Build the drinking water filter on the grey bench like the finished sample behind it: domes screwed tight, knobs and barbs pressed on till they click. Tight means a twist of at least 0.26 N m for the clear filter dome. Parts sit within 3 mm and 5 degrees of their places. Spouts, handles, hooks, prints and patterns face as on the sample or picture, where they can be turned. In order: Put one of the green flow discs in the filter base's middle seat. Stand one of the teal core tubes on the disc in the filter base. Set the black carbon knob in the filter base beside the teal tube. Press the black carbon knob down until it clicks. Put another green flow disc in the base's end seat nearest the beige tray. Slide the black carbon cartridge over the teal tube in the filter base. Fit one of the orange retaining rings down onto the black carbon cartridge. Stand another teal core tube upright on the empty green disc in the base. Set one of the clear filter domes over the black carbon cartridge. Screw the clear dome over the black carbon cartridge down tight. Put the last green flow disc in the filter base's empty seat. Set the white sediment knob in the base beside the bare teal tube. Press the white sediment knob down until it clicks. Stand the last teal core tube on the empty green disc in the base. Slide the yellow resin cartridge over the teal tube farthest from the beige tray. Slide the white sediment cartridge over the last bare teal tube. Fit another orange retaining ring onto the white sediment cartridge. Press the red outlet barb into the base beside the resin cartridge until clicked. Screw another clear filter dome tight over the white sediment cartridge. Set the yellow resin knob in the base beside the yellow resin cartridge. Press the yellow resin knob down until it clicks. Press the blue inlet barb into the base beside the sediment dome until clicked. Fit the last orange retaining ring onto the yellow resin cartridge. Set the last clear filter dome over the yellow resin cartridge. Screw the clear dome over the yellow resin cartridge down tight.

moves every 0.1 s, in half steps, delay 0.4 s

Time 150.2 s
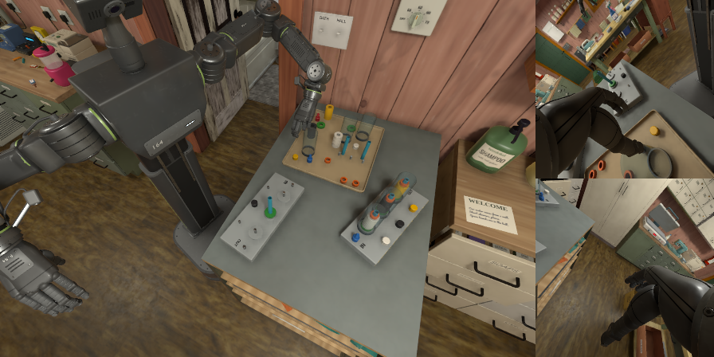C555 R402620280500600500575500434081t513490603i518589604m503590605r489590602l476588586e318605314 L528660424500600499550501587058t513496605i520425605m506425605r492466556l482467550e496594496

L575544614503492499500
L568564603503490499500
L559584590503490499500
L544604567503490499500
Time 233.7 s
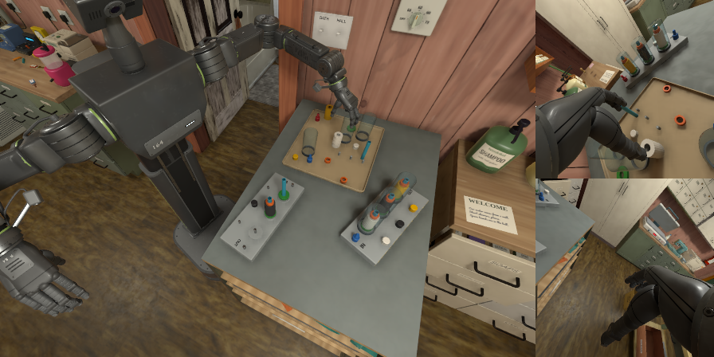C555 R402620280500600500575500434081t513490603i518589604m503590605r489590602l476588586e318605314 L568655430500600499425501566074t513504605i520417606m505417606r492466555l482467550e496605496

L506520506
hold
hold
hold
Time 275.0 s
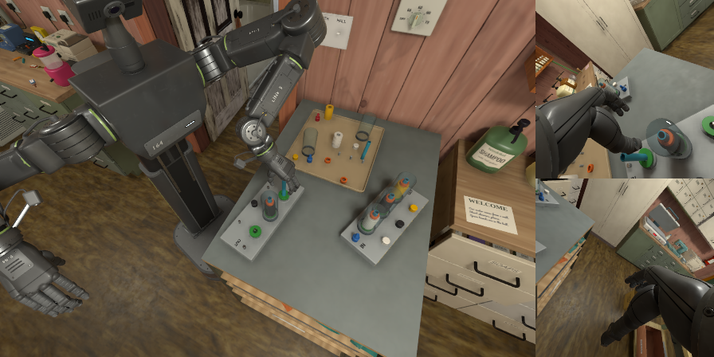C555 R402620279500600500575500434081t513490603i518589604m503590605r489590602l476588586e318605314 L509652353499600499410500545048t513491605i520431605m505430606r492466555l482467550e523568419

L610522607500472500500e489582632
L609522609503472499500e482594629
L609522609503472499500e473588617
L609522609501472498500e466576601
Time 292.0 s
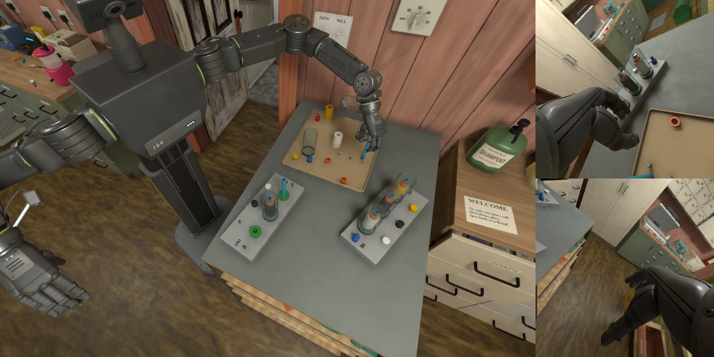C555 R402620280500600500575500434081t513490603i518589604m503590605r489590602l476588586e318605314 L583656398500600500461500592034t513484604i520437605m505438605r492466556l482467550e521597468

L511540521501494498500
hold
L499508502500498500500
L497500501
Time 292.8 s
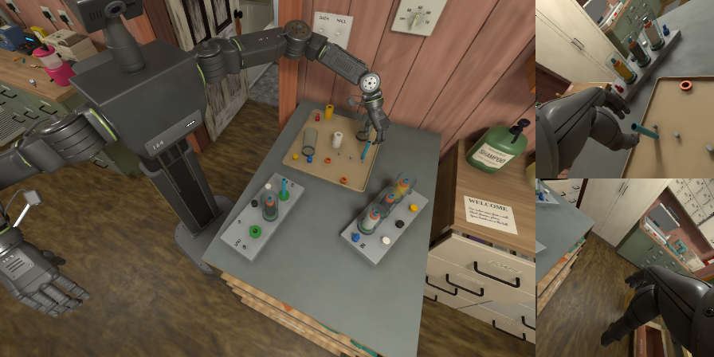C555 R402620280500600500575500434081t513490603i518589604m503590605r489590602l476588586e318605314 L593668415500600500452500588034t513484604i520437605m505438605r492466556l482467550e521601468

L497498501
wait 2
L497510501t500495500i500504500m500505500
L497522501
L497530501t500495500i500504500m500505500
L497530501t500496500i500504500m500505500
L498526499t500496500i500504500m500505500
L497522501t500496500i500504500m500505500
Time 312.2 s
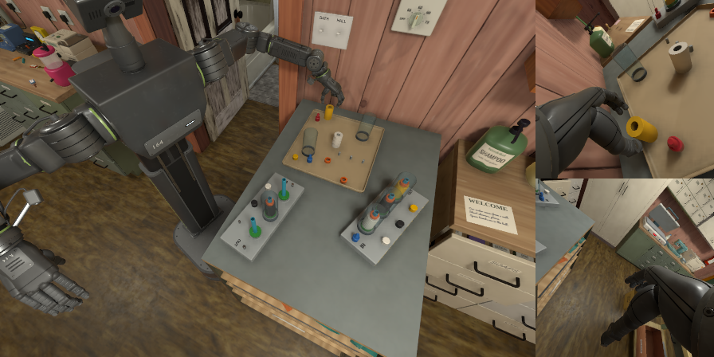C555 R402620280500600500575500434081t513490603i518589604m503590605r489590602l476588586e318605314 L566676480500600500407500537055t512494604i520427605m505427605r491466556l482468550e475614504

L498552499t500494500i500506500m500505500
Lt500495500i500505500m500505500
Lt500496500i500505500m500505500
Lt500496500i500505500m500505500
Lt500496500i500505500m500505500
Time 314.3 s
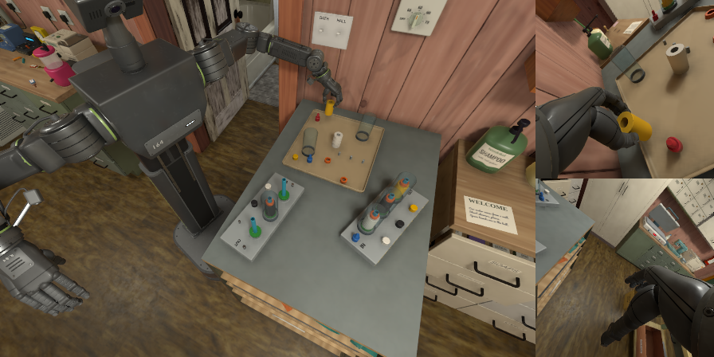C555 R402620280500600500575500434081t513490603i518589604m503590605r489590602l476588586e318605314 L566674479500600500409500541029t513482605i520441605m505440605r492466551l482467546e475614505

L431446376499550502500e508498498
L429458372499550502500e517498496
L428466369499550502500r500499499l500499499e525496494
L426474368499550502500
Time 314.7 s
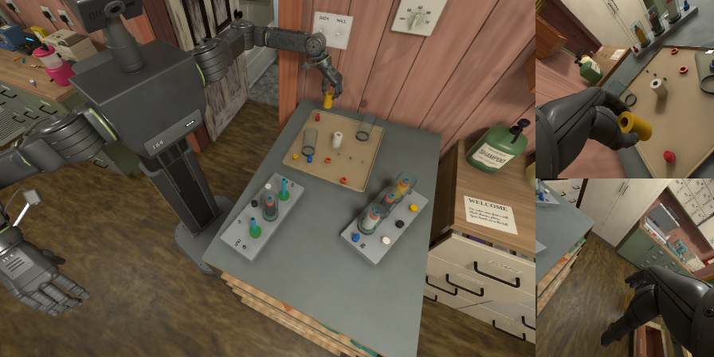C555 R402620280500600500575500434081t513490603i518589604m503590605r489590602l476588586e318605314 L559656467500600501422500562029t513482604i520441605m505441605r492466549l482466544e472612506

L424478367497550501500
L424482367497550501500
L424484367497550501500e568482474
L424484367499550502500e579482466
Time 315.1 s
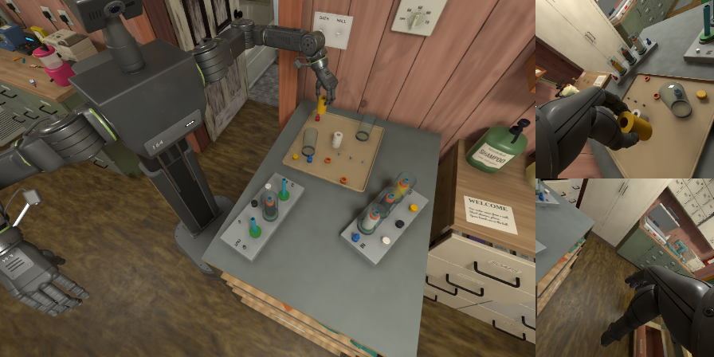C555 R402620280500600500575500434081t513490603i518589604m503590605r489590602l476588586e318605314 L549649447500600501442500581029t513482604i520441605m505441605r492465548l482466543e474611505

L424484367499550502500e590476457
L424484367499550502500e597468449
L424484367499550502500e604464434
L424484367499550502500
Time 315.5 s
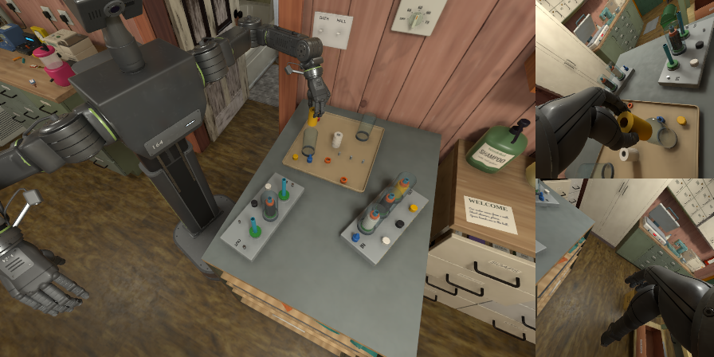C555 R402620280500600500575500434081t513490603i518589604m503590605r489590602l476588586e318605314 L537645426501600501466500594029t513482604i520441605m505441605r492465547l482465542e482608503

L424484367499550502500
L424484367497550501500
L422484368497550501500
L422484368497550501500e591446363
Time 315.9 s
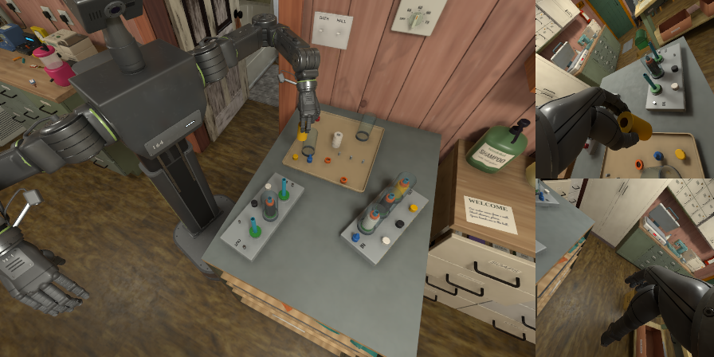C555 R402620280500600500575500434081t513490603i518589604m503590605r489590602l476588586e318605314 L525643405500600501493499600029t513482604i520441605m505441605r492465547l482465542e497604495

L422484368499550502500
L423484369499550502500
L423484369499548502500t500485497i500507499r499499499
L423484369497548501500e536470330
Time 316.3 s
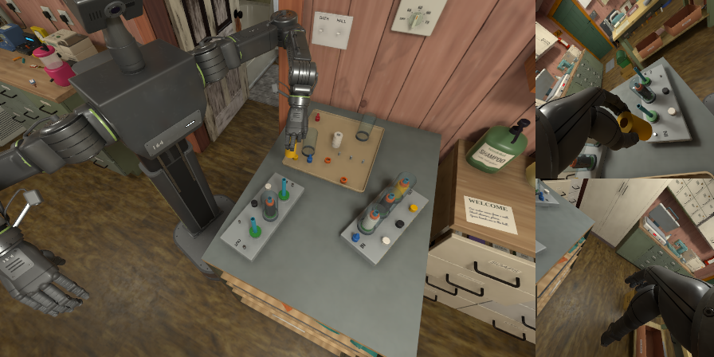C555 R402620280500600500575500434081t513490603i518589604m503590605r489590602l476588586e318605314 L514640383500600501520499598029t513482604i520441605m505441605r492465547l482465542e514596479

L423484369497548501500e521476328
L425488370497550501500e509490329
L426496372497548501500e494502330
L437512393497542501500e487516356
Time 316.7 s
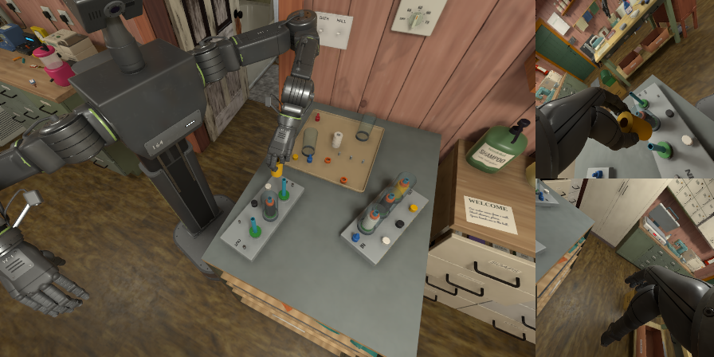C555 R402620279500600500575500434081t513490603i518589604m503590605r489590602l476588586e318605314 L502638362500600501546499589029t513482604i520441605m506441605r492464547l482465542e526589454

L454530425497532501500e487526396
L474534458497520501500e489522437
L489526484e495520469
Le497506486
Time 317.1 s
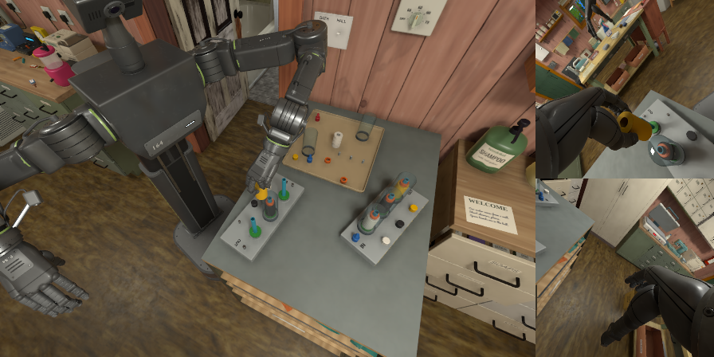C555 R402620279500600500575500434081t513490603i518589604m503590605r489590602l476588586e318605314 L491636341500600501568499573028t512482604i521441605m506440605r491464547l482465542e529586427

hold
L499500502
hold
Lt502486496m499508497
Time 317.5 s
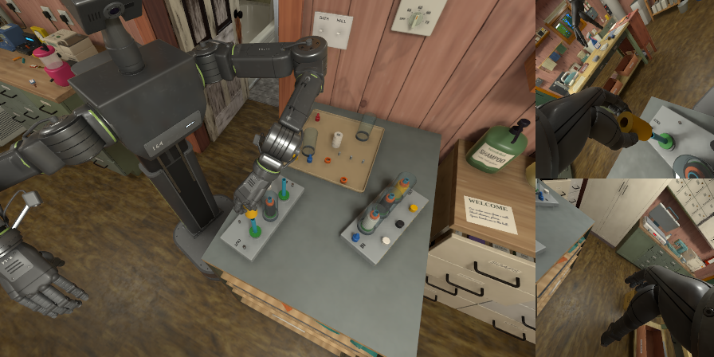C555 R402620279500600500575500434081t513490603i518589604m503590605r489590602l476588586e318605314 L485641331500600501578500562028t512482604i521441605m506440605r491464547l482465542e527589414

hold
hold
hold
hold
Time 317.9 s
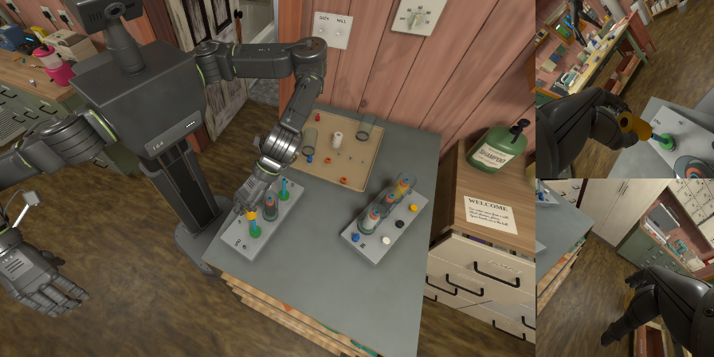C555 R402620279500600500575500434081t513490603i518589604m503590605r489590602l476588586e318605314 L485641330500600500578500562028t512482604i521441605m506440605r491464547l482465542e527589413

L499498506
L500498507
hold
hold
hold
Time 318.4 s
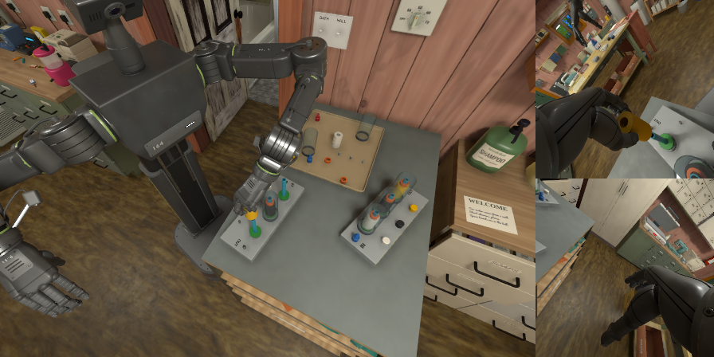C555 R402620279500600500575500434081t513490603i518589604m503590605r489590602l476588586e318605314 L485641330500600500578500562028t513482604i521441605m505441605r491464547l482465542e527589413

hold
L499518502
L499536502
L499544502
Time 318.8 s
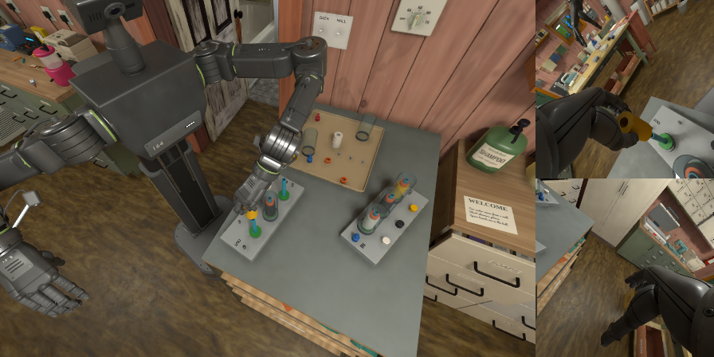C555 R402620279500600500575500434081t513490603i518589604m503590605r489590602l476588586e318605314 L485641331500600500578500562028t513482604i521441605m505441605r491464547l482465542e527589414

L501538503
L501528503
L500520504
L500516504
L500514504
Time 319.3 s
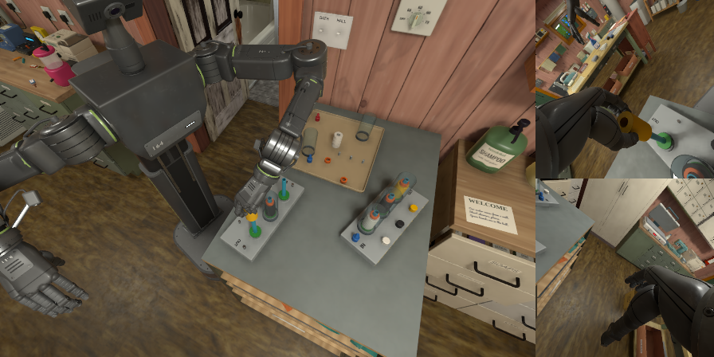C555 R402620279500600500575500434081t513490603i518589604m503590605r489590602l476588586e318605314 L485645331500600500578500562028t513482604i521441605m505441605r491464547l482465542e527592413

Lt501486497i498508498m500506498
hold
hold
hold
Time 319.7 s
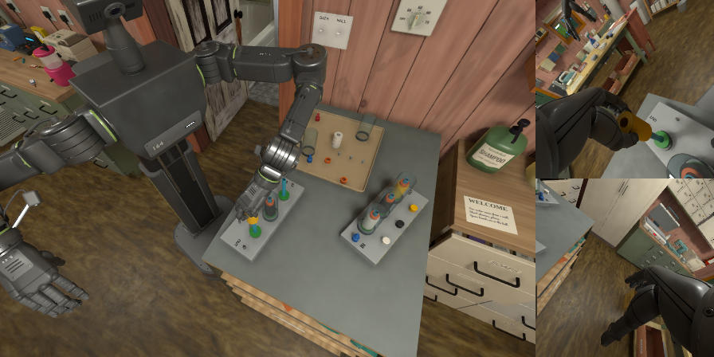C555 R402620279500600500575500434081t513490603i518589604m503590605r489590602l476588586e318605314 L485650331500600500578500562028t513482604i521441605m505441605r491464547l482465542e528594413

L499520502
L499542502
L501566503
L501578503e497534489
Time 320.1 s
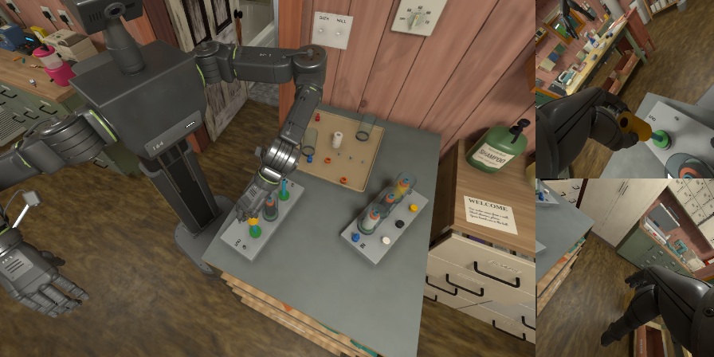C555 R402620279500600500575500434081t513490603i518589604m503590605r489590602l476588586e318605314 L485651331500600500578500562028t513482604i520441605m505441605r491464547l482465542e528595413

L500582504e496540488
L500578504e496534491
L500564504e495534492
Re501500498 L501546503
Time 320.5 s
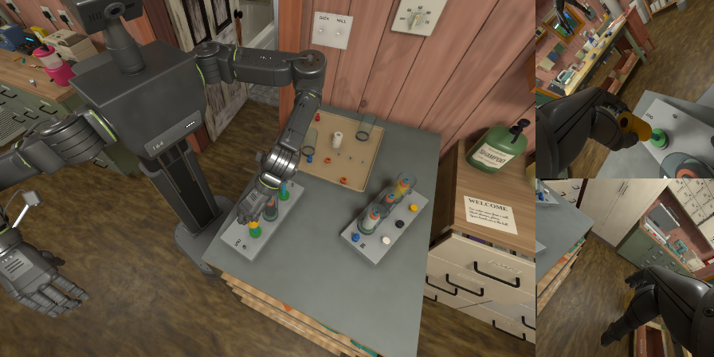C555 R402620279500600500575500434081t513490603i518589604m503590605r489590602l476588586e318605314 L485658331500600500578500562028t513482604i520441605m505441605r491464547l482465542e528598412

L500526504
hold
hold
hold
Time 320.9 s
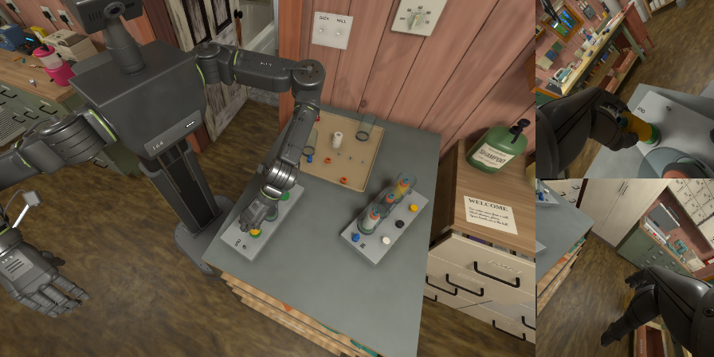C555 R402620279500600500575500434081t513490603i518589604m503590605r489590602l476588586e318605314 L485670331500600500578500562028t513482604i520441605m505441605r491464547l482465542e527604411

L501498503t500487497i499507498
Lt500494499i500503499m500503499
Lt500501500i500499500m500499500
L499494502
L499476502t500501500i500498500m500498500
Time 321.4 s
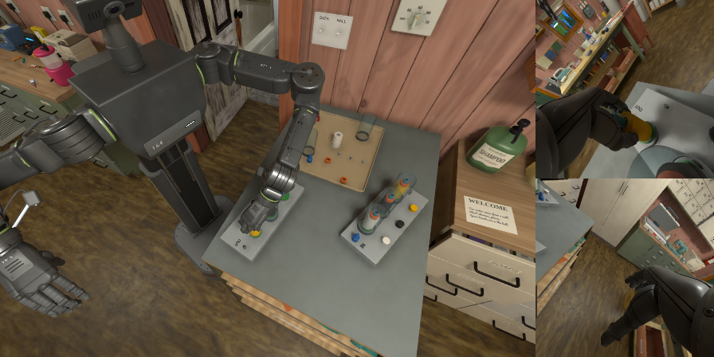C555 R402620279500600500575500434081t513490603i518589604m503590605r489590602l476588586e318605314 L485672331500600500578500562028t513482604i520441605m505441605r491464547l482465542e527606410

L499452502t500502500i500498500m500498500
L501416503t500504500i500496500m500496500
L504392509500496500500t500509500i500490500m500491500r500501503l501502502e506438520
L522386530500486500500t500509500i500489500m500490500l500502505
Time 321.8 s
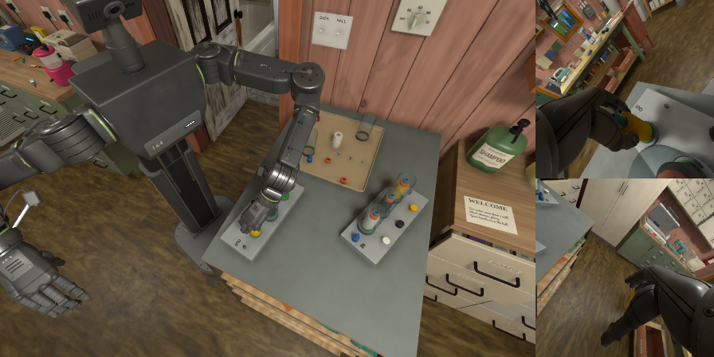C555 R402620279500600500575500434081t513490603i518589604m503590605r489590602l476588586e318605314 L485672331500600500578500562032t513484604i520440605m505439605r491464547l482465542e527606410

L541400556500476500500r500502506l500501503
L564434584500470500500r500500504l500500505
L578466602500466500500r500500503
L587494610502464501500e502498638
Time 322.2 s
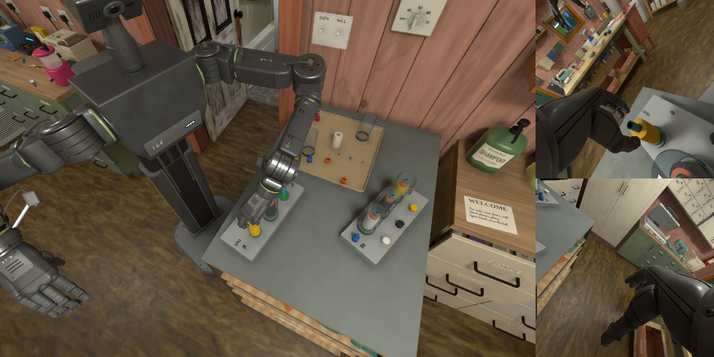C555 R402620279500600500575500434081t513490603i518589604m503590605r489590602l476588586e318605314 L485659331500600500578500563045t512490604i520433605m505433605r491465548l482466543e527600412

L588512613502464501500r500500502e492504639
L588522613502464501500e483510639
L588526613500466500500l501500501e473516631
L588526613500466500500r500501501
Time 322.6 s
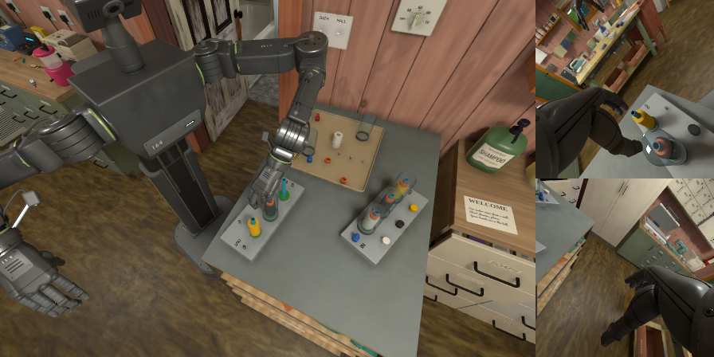C555 R402620279500600500575500434081t513490603i518589604m503590605r489590602l476588586e318605314 L495649344500600499566500575054t512494604i520427605m505428605r491465553l482467549e530593428

L588526613501466498500
L588528613503464499500
L588528613503464499500
L588528613503464499500
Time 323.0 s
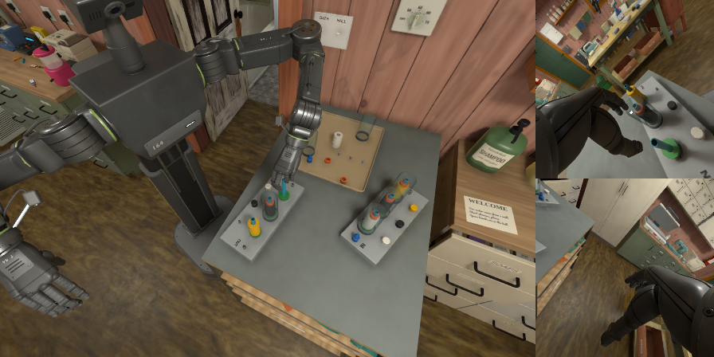C555 R402620279500600500575500434081t513490603i518589604m503590605r489590602l476588586e318605314 L510651361500600499550501587055t512495604i520427605m505428605r491465555l482467550e528594451

L588526613501464498500
L586526612500466500500
L589526611500464500500
L587526610501466498500
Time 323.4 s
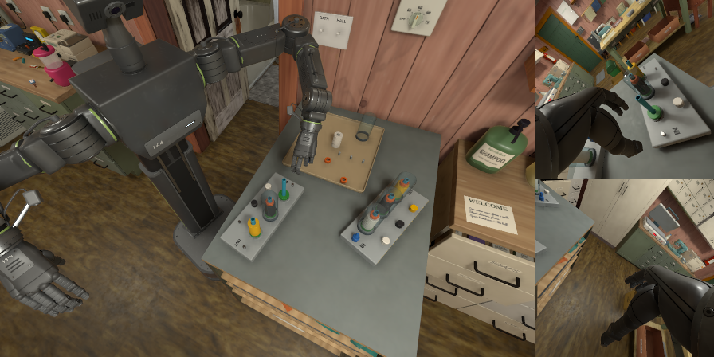C555 R402620280500600500575500434081t513490603i518589604m503590605r489590602l476588586e318605314 L524656379500600500532500595055t512495604i520427605m505428605r491466555l482467550e521598470

L587526610501464498500
L586526612501464498500
L588524613503464499500
L588524613503464499500
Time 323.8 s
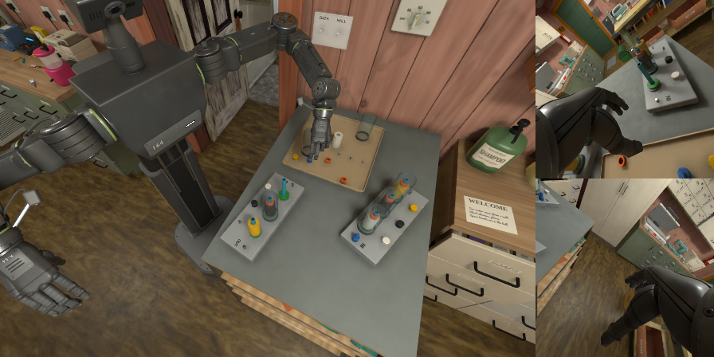C555 R402620280500600500575500434081t513490603i518589604m503590605r489590602l476588586e318605314 L538660397499600499513501599055t512495604i520427605m505428605r491466555l482467550e512600483

L587526610501466498500
L582534604501466498500
L574544594501468498500
L555550571501474498500
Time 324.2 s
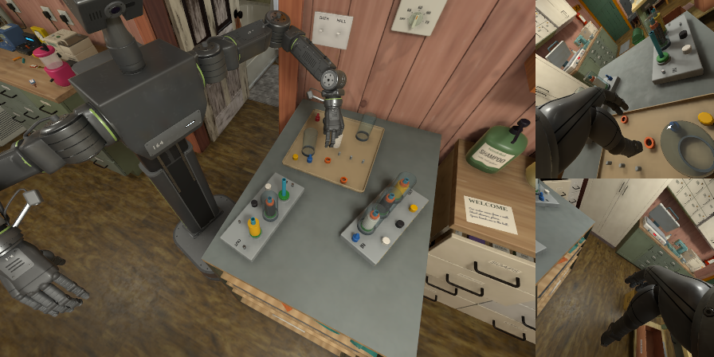C555 R402620280500600500575500434081t513490603i518589604m503590605r489590602l476588586e318605314 L553665415500600500493500600055t512495604i520427605m505428605r491466555l482467550e505601489

L534552544501482498500
L516538519501490498500
hold
hold
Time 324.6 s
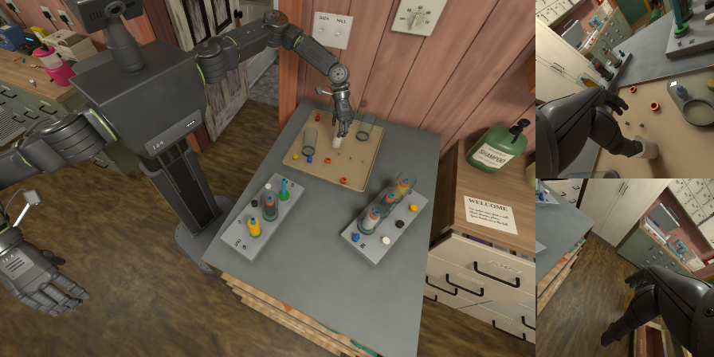C555 R402620280500600500575500434081t513490603i518589604m503590605r489590602l476588586e318605314 L566670431500600500474500597055t512495604i520427605m505428605r491466555l482467550e503601491

hold
hold
hold
hold
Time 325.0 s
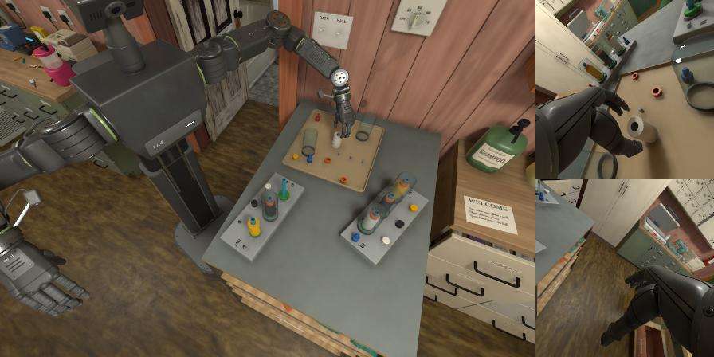C555 R402620280500600500575500434081t513490603i518589604m503590605r489590602l476588586e318605314 L569676435500600500468500595055t512495604i520427605m505428605r491466555l482467550e505602489

hold
L497498498
hold
L497498498
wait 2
L497516501t500496500i500503500m500502500
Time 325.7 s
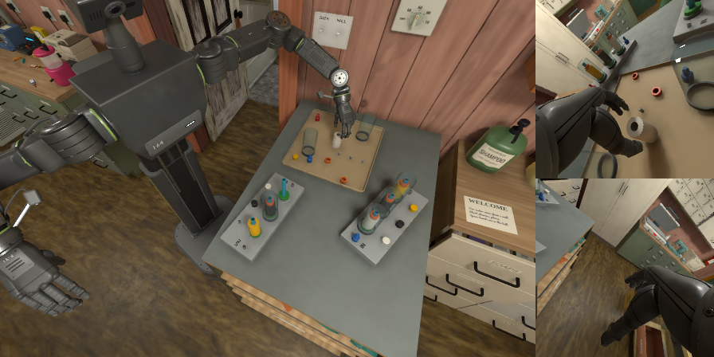C555 R402620280500600500575500434081t513490603i518589604m503590605r489590602l476588586e318605314 L569676435500600500468500595055t512495604i520427605m505428605r491466555l482467550e505602489

L497534501t500494500i500505500m500505500
L497544501t500494500i500505500
L499540502t500495500i500505500m500505500
L499526502t500496500i500505500m501505500
Lt500496500i500505500m501505500
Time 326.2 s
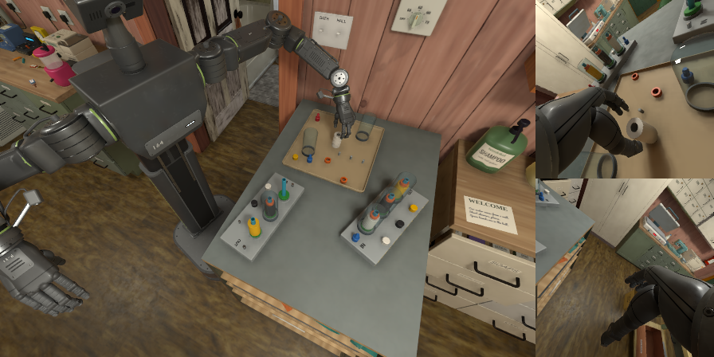C555 R402620280500600500575500434081t513490603i518589604m503590605r489590602l476588586e318605314 L569677434500600500468500595054t512494604i520427605m505428605r491466555l482467550e505602489

Lt500496500i500505500m500505500
Lt500496500i500505500m500505500
Lt500496500i500505500m500505500
Lt500496500i500505500m500505500
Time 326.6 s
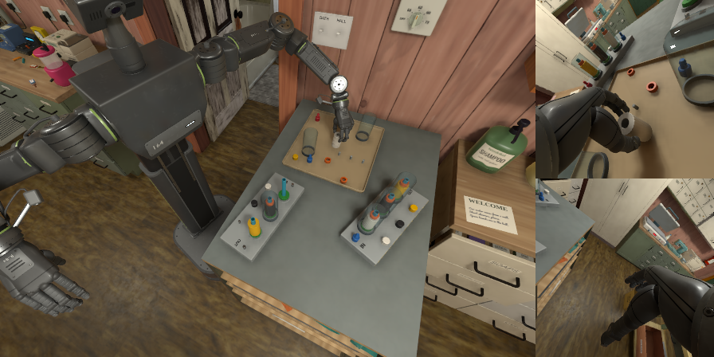C555 R402620280500600500575500434081t513490603i518589604m503590605r489590602l476588586e318605314 L569683435500600500468500595041t513487604i520434605m505434605r491466555l482467550e507602487

Lt500501500i500505500m500499500
Lt500496499i500501499m500502499
Lt501490498i499503499m500504498r500500498l500500498
Lt501488498i499503499m500505499
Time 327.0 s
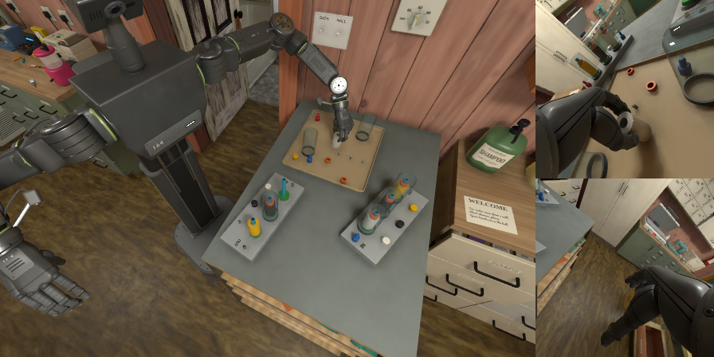C555 R402620280500600500575500434081t513490603i518589604m503590605r489590602l476588586e318605314 L569684434500600500468500595031t513484604i520440605m505440605r491466555l482467550e507602487

L495486497i499504499r500500497
L487460490500502500500i499505499m500506499l501500498
L473438472500506500500r500500498
L450424444500510500500r500500498l501500498
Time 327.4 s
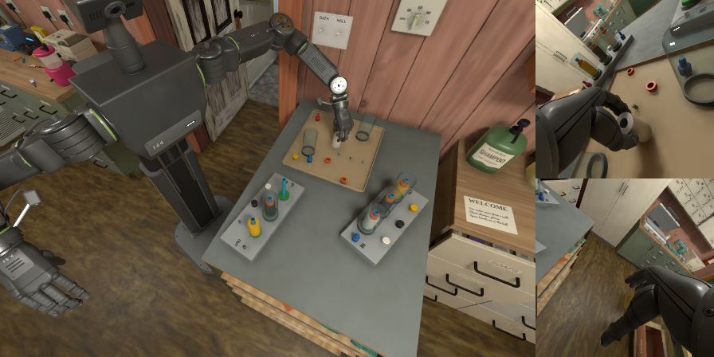C555 R402620280500600500575500434081t513490603i518589604m503590605r489590602l476588586e318605314 L569684434500600500468500595030t513483604i520441605m505441605r491466555l482467550e507602487

L430422422500514500500t501489498i500506499r500500498l500500498
L418424408500514500500t501487498m499507498r500500498
L412430402499514502500t501486497i499507498m499508497r500500498l500500498
L409434400499514502500r500499498
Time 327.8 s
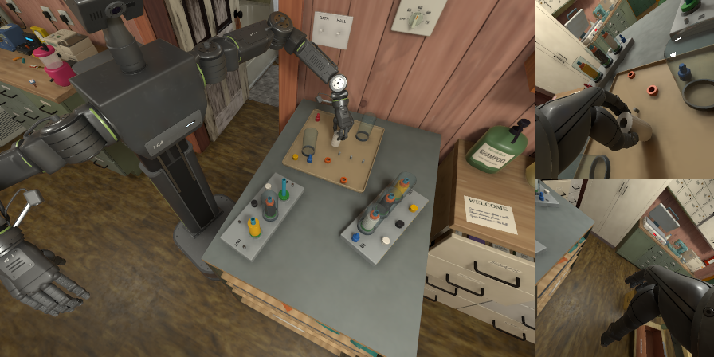C555 R402620280500600500575500434081t513490603i518589604m503590605r489590602l476588586e318605314 L567679433500600500469500595028t513482604i520442605m506441605r491466552l482467547e506602489

L407436399499514502500t501484496i499508498m500509497l500499498
L407436399499516502500r500499499
L409434400499516502500
L409434400498516499500
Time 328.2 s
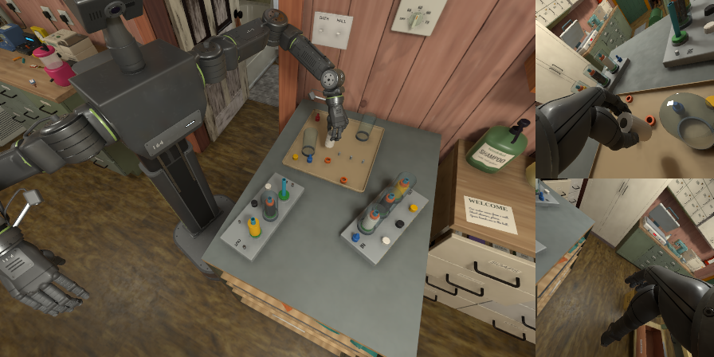C555 R402620280500600500575500434081t513490603i518589604m503590605r489590602l476588586e318605314 L556667419501600501476500597028t513482604i520442605m505441605r492466550l482467545e502600492

L409436400498514499500r500499499l500499499
L409436400499514502500
L409436400499514502500
Re501500498 L409436400499514502500e560486424
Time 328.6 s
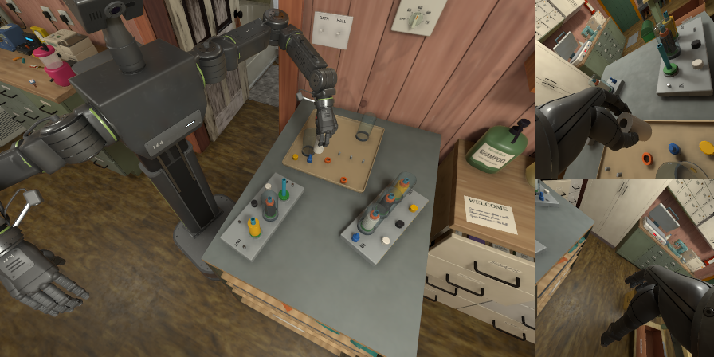C555 R402620280500600500575500434081t513490603i518589604m503590605r489590602l476588586e318605314 L541657403500600501484499599027t513482604i520442605m505441605r492465548l482466543e505600490

L409440400499514502500e562480411
L411446401500514500500e561472401
L423470415500512500500
L443500439498510499500
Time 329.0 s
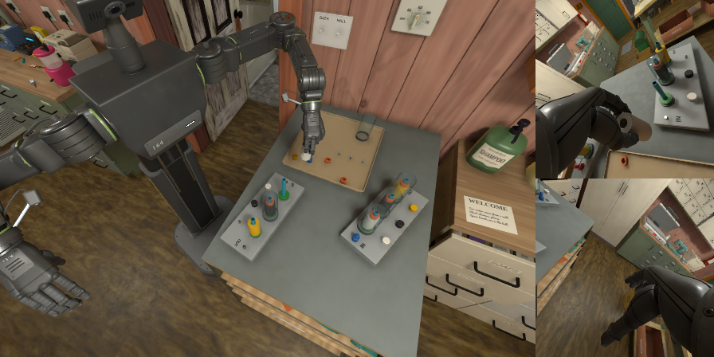C555 R402620280500600500575500434081t513490603i518589604m503590605r489590602l476588586e318605314 L527647387500600501492499600027t513482604i520442605m505441605r492464547l481465542e512599482

L466520467497506501500
hold
hold
hold
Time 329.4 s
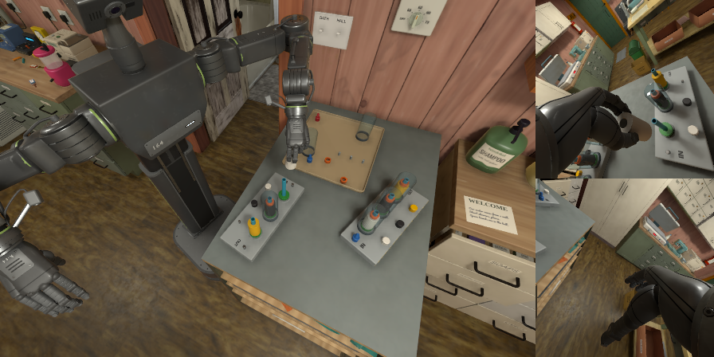C555 R402620279500600500575500434081t513490603i518589604m503590605r489590602l476588586e318605314 L513638370500600501500499600027t513482604i520442605m505441605r492464547l481465542e522596467

L499500502
hold
hold
hold
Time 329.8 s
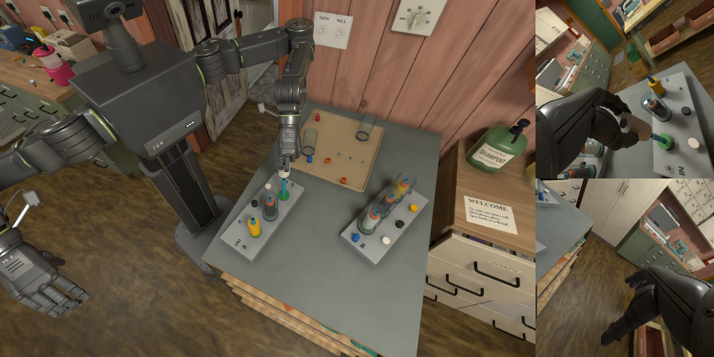C555 R402620279500600500575500434081t513490603i518589604m503590605r489590602l476588586e318605314 L509641366500600500502500600027t513482604i520442605m505441605r492464547l481465542e524596463

hold
L500500504
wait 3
L498518503500500496500
L496536502500500493500
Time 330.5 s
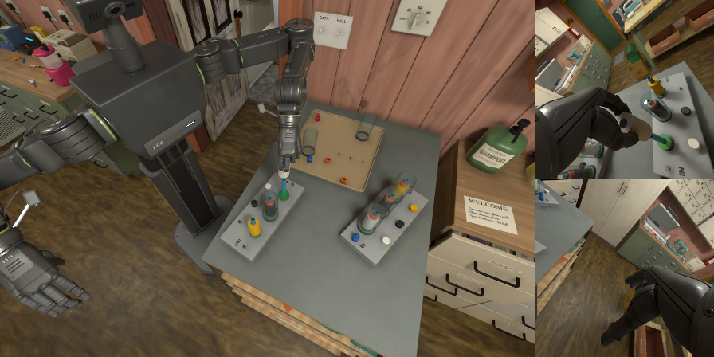C555 R402620279500600500575500434081t513490603i518589604m503590605r489590602l476588586e318605314 L509641366500600500503500600027t513482604i520442605m505441605r492464547l481465542e524596463

L496544502
L497540501
L499528502
L499520502
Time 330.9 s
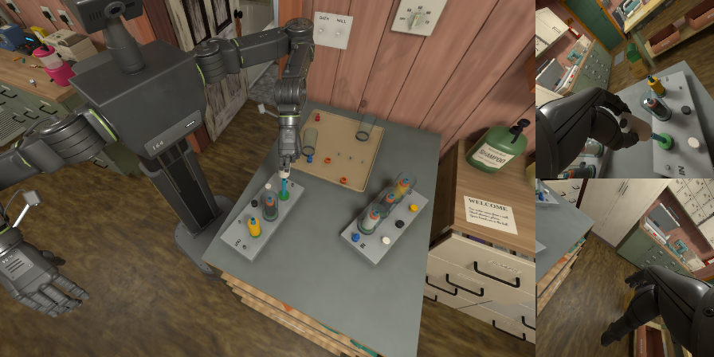C555 R402620279500600500575500434081t513490603i518589604m503590605r489590602l476588586e318605314 L509643366501600500502500600027t513482604i520442605m505441605r492464547l481465542e524597463

L499514502
L499514502
hold
hold
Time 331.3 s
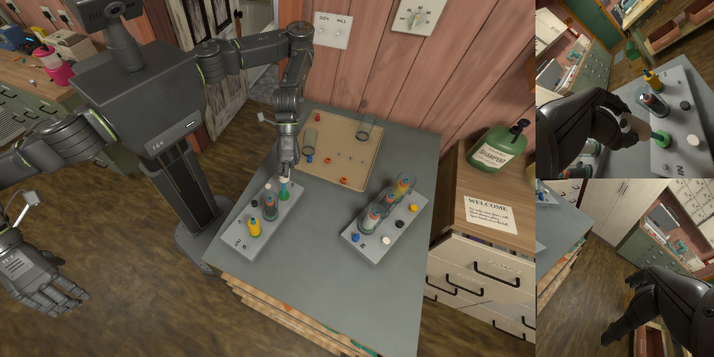C555 R402620279500600500575500434081t513490603i518589604m503590605r489590602l476588586e318605314 L509649366503600500503500600027t513482604i520442605m505441605r492464547l481465542e524599462

hold
hold
L499520502t500484496r500499500
L499542502
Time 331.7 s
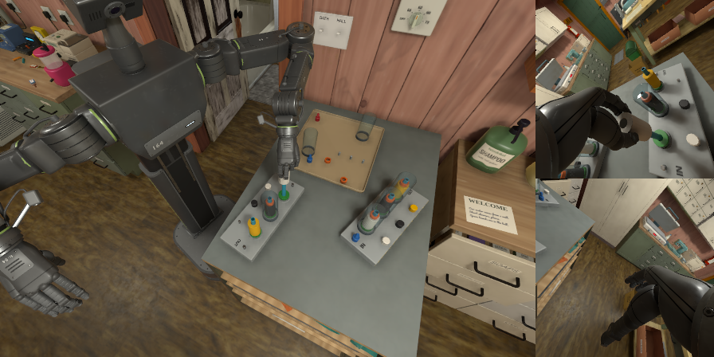C555 R402620279500600500575500434081t513490603i518589604m503590605r489590602l476588586e318605314 L509651366503600500503500600027t513482604i520442605m505441605r492464547l481465542e524600462

L500566500
L500578500
L500582500
L499578502
L499564502
